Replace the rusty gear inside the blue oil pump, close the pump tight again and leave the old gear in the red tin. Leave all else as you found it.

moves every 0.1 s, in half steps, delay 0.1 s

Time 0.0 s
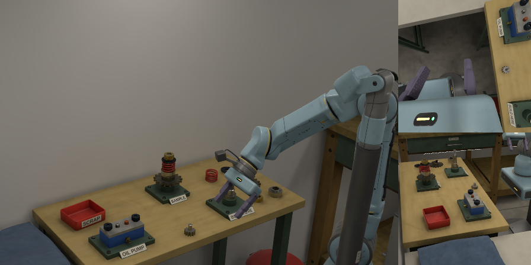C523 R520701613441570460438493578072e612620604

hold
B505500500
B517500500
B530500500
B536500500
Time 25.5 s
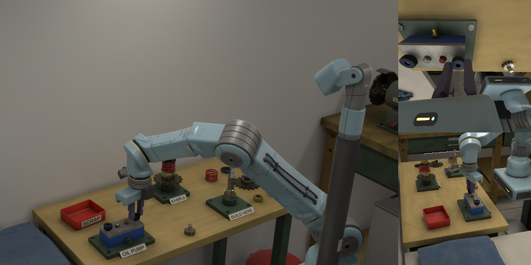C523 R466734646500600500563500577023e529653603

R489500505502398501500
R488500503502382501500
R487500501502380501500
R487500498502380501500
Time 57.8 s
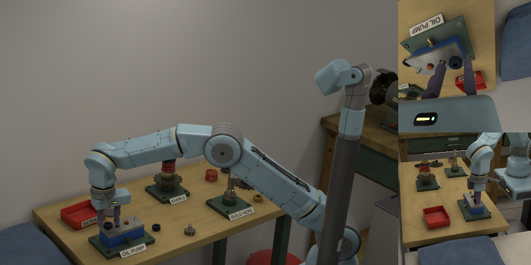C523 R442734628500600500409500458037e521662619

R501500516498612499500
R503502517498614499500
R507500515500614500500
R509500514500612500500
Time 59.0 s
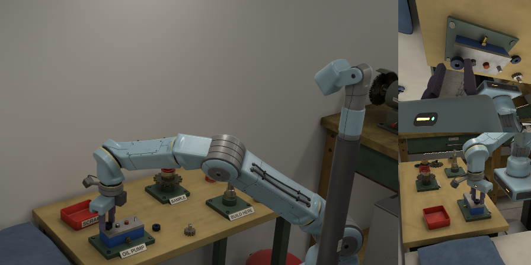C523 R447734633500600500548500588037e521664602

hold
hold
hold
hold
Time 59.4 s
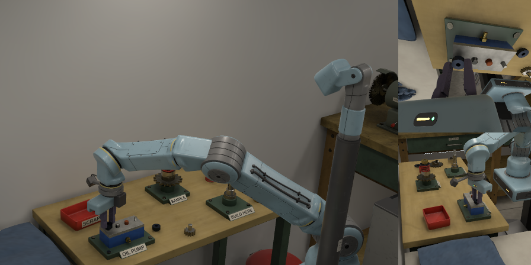C523 R447734632500600500554500584023e521664601

R496502502502452501500
R490502503502406501500
R489500502500388500500
R490500500502386501500
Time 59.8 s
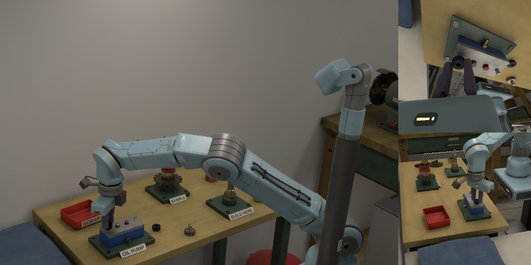C523 R446734632500600500522500598023e521663604

R490500497502384501500
R491500496502386501500
R493500493502384501500
R494500491502386501500
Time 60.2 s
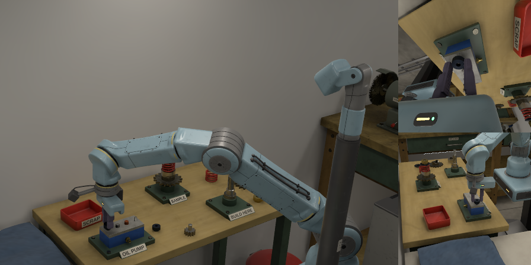C523 R444734632500600500441500581023e521662612

R495500489502388501500
R498500489502386501500
R501500488502386501500
R503500490502388501500
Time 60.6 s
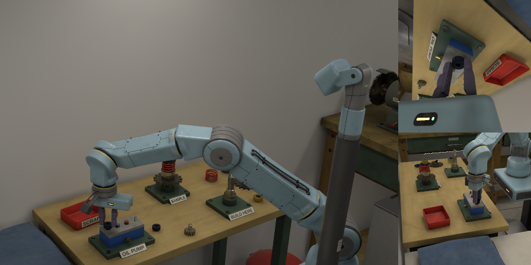C523 R443734630500600500400500497023e522661618

R505500489502386501500
R507500490502386501500
R509498491502386501500
R509498494502388501500
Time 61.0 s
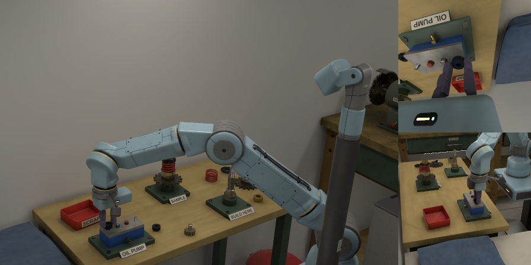C523 R444734628500600500429500430023e523660622

R511498495502386501500
R510498497502390501500
R510498500502390501500
R509498501502392501500
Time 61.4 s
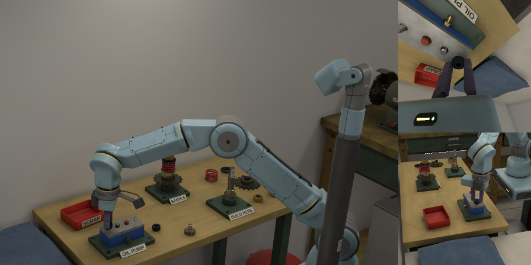C523 R446734627500600500505500400023e525659627

R508498503502392501500
R506498505502392501500
R505498506502390501500
R504498508500394503500
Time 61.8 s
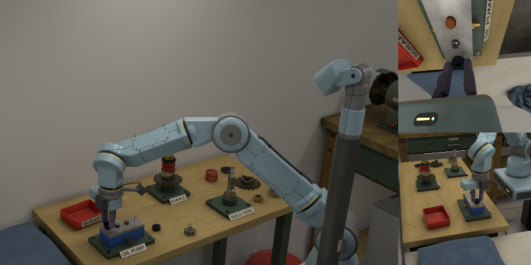C523 R448734628501600500576499435023e526658633

R503498507500394503500
R500498507500394503500
R498498506502396501500
R497498508502398501500
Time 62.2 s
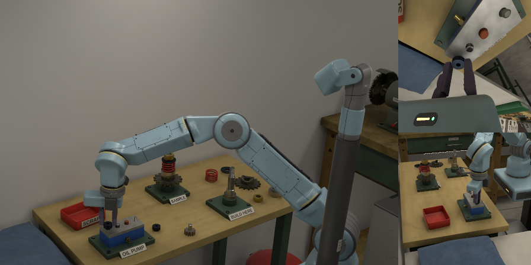C523 R449734631501600500598499518023e527660640

R495498506499398502500
R495498504500400500514e496522536
R496498502500424500500e496524539
R499498502499466502500
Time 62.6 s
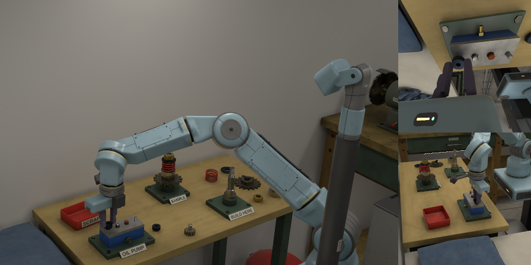C523 R448734632500600501566499575024e526662645

R503500500497518500500e504490491
R511502498498566499500e509472464
R514500495498592499500e511470464
R510500493500602500500
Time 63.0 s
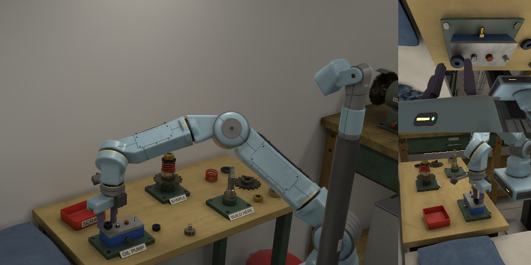C523 R449734632500600500571500570037e527661644

R504500488500602500500
R502500484498602499500
R499500484497604500500
R494502488500606500500
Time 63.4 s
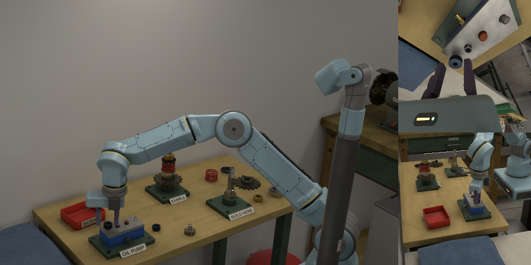C523 R450733630500600500600500501037e528657637

R490500490500604500500
R488500493498588499463
R493500500498544499500
hold
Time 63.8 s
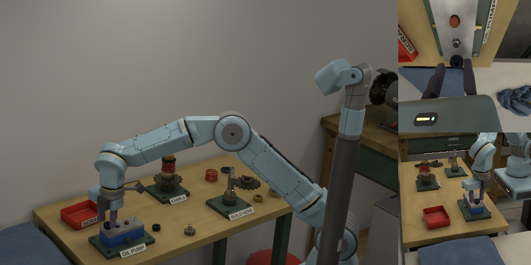C523 R448733627500600500574500433035e526657631

hold
hold
hold
R502498501502480501500
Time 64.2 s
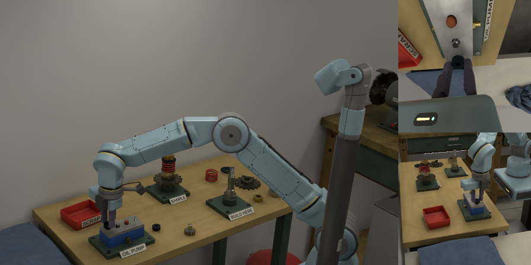C523 R448734628500600500571500429023e526658631

R505498504502436501500
R505498506502404501500
R504498508502396501500
R501498508502396501500
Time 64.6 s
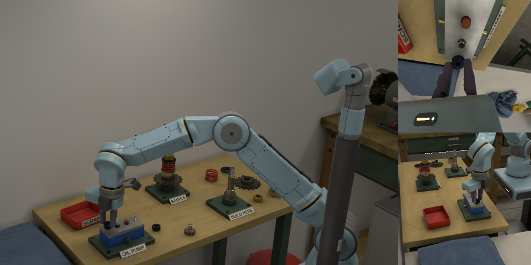C523 R448734629500600500593500463023e527658634

R499498509502396501500
R497498510502396501500
R496496509500398500500
R494492508500400500500e498516530
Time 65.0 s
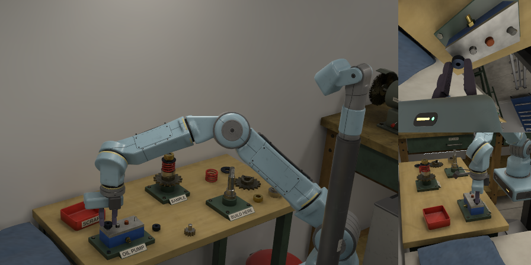C523 R448733631500600501592500539023e527659639

R494490505500412500500e496522539
R495492504499450502500e499516529
hold
R500498500500498500500
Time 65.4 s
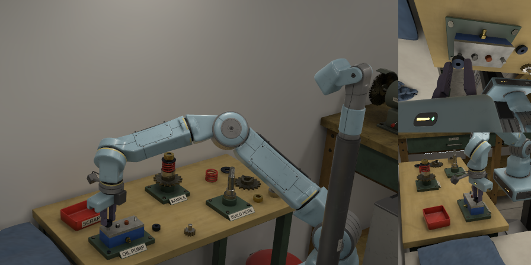C523 R447732632500600500554500584023e526663646

hold
hold
R502494501500504500500
R502486504500510500500
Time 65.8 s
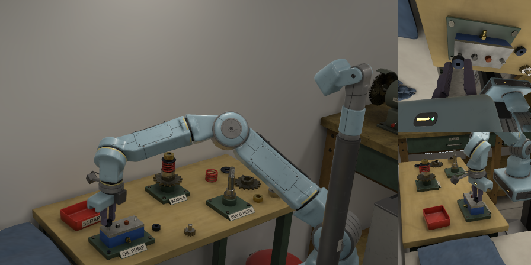C523 R447732632500600500554500584023e526663646

R506482512500528500500
R509486521498550499500
R514498532498578499500
R516510539500596500500
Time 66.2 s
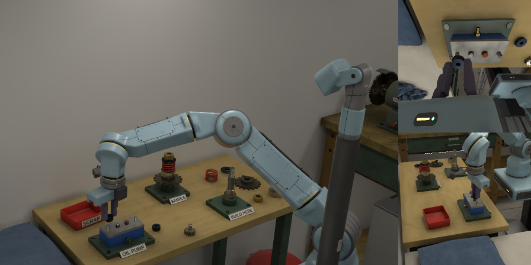C523 R449729635500600500570500571023e528661646

R516516539500604500500
R515516538500606500500
R512522538498604499500
R509526541499608502500
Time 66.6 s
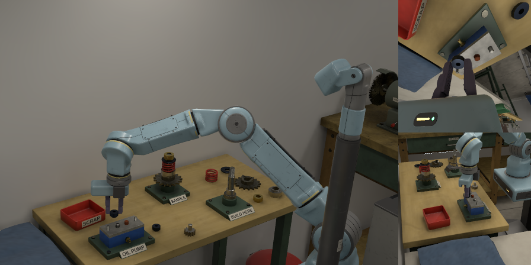C523 R452732643500600500600500504023e531658647

R508532543500610500500
R505536544498612499500e496508509
R504542542498608499500
R504546545500606500500
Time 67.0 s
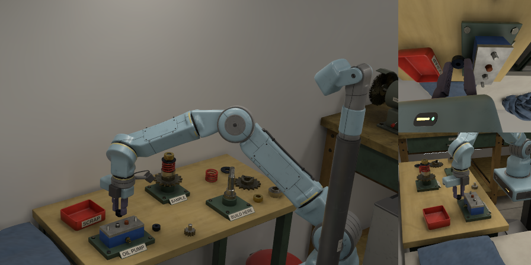C523 R454738652500600500571500430023e531659648

R502544538500592500500
R500538530500566500500
R500530520500542500500
R500516507500518500500
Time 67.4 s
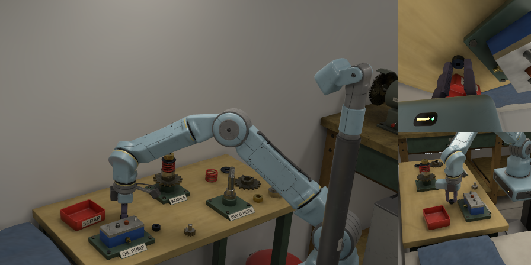C523 R454748661500600500512500401023e528662649

R502508501
R500502500
hold
hold
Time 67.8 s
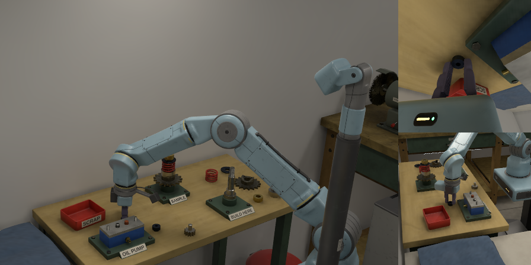C523 R454750662500600500504500400023e527663649

R500502500500500500510
R500502500500500500509
hold
hold
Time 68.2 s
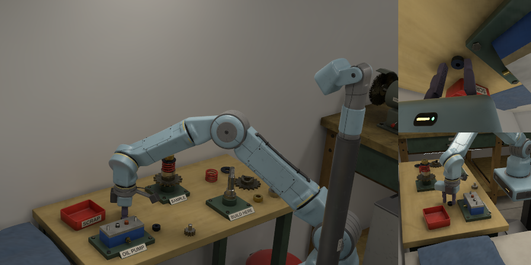C523 R454750662500600500504500400032e527663649

R501498498
R500494497
R499486494499504502500
R499474492499508502500
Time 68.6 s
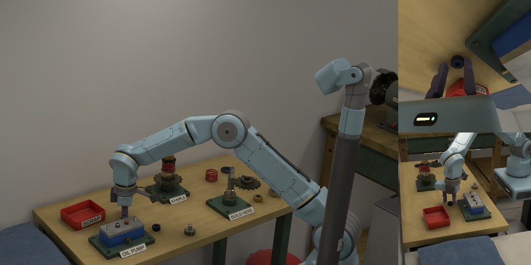C523 R454749661500600500504500400032e527663649

R497464483496524502509
R493460473494550505500
R486460465490572507520
R481464461484590508500
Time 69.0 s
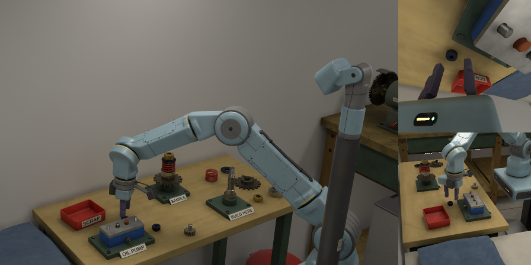C523 R453742657496600497477497403043e529659646

R477464461480600508515
R477464466476602505500
R479466475475600504506
R483468483472602502500
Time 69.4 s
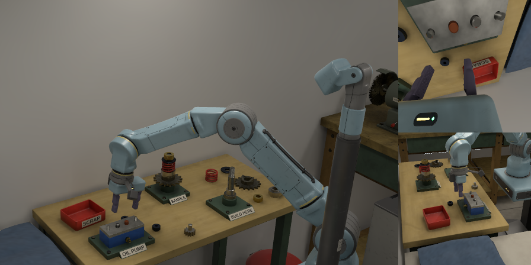C523 R448734649486598489418482445065e531655639

R491474486470600498500
R498482489466600495500
R504490488464596496500
R509496487462594495500
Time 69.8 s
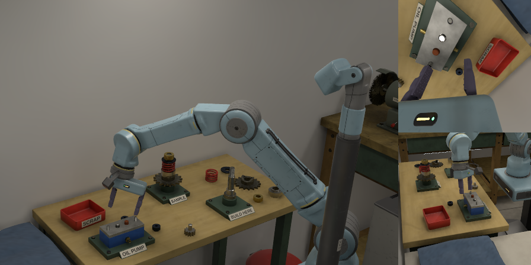C523 R447729646476595481404480520066e533651635

R511506488463586493500
R511512488469572492500
R510514490478550494500
R506510495485526497500
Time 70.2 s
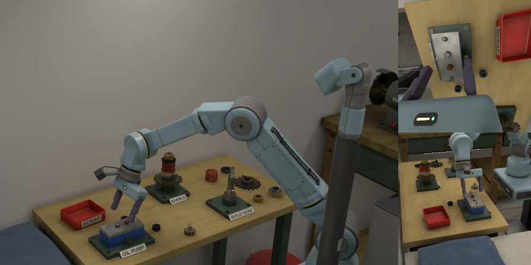C523 R449730643468591475433496574066e536648632

R503506500494510498500
R501504498498504499500
hold
R500500500
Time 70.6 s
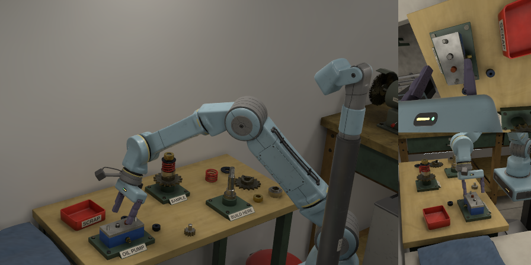C523 R450732642467591474440500580066e536647632

hold
hold
R500510500
R500520503
R502530501
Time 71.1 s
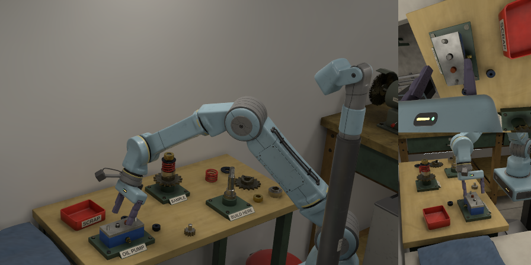C523 R450733643467591474439500580066e536647632

R503534500
R501526498
R501514498500500500460
R502504497500500500460
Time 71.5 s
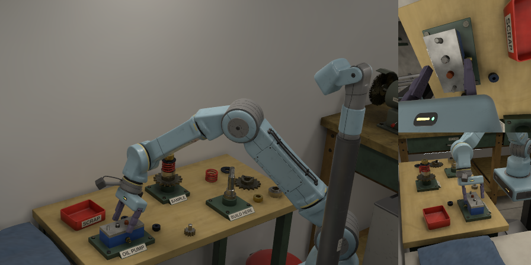C523 R450739642467591474439500580066e534649633

R502500497500500500460
R500500500502500501460
R500500500500500500490
R500500500500500500490
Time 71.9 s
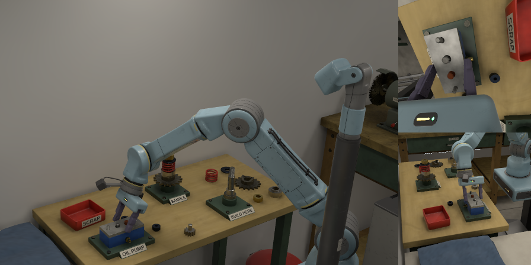C523 R450739642466591474439500579056e534649633

R500500500500500500490
hold
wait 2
R500490500
R500478500
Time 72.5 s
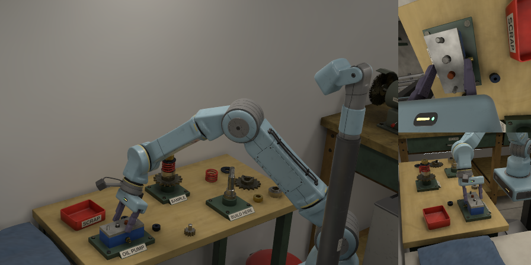C523 R450739642467591474439500579055e534649633

R502462501
R504450505500502500500
R511452515500510500500
R522466531500518497500
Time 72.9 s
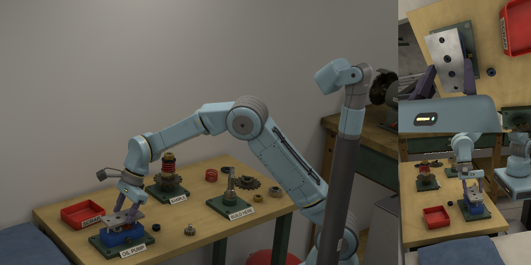C523 R451730643466591475441500580055e536647631

R538490553501530496500
R551510569502542497500
R560524578502548497500
R560536578501548498500
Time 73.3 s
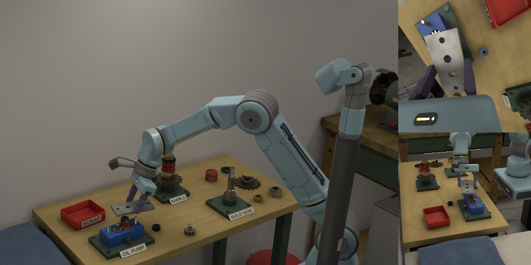C523 R460729655463592485463500593055e542642631

R556546576500546500500
R556554573499544502500
R552562565500540503500
R546564556500536503500
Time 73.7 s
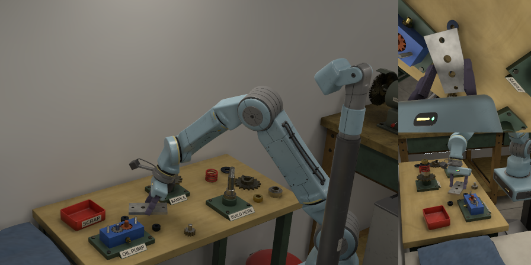C523 R472740671460591499497500600055e545641634

R533554539500526503500
R521540525499516502500
R511524513499508502500
R504512505
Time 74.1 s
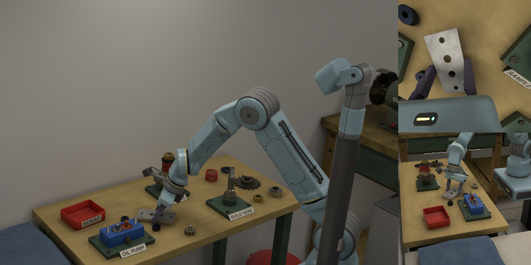C523 R479751679459591506514500599055e544643641

R501504498
hold
hold
R498504499500500500510
hold
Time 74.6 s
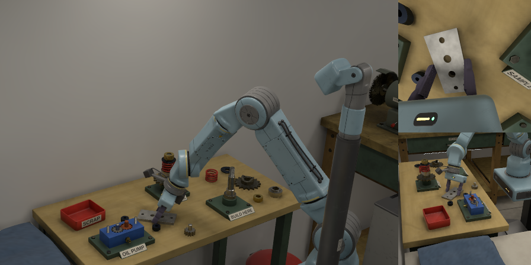C523 R479752679458591506515500599055e544644643

hold
hold
hold
R499500502
R500496503
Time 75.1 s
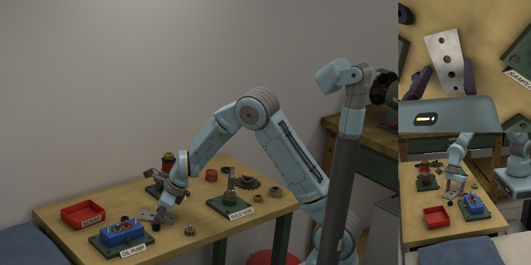C523 R479752679458591506515500599066e544644643

R500484503
R498470499500498500490
R489460482500496500500
R479456465500492500472
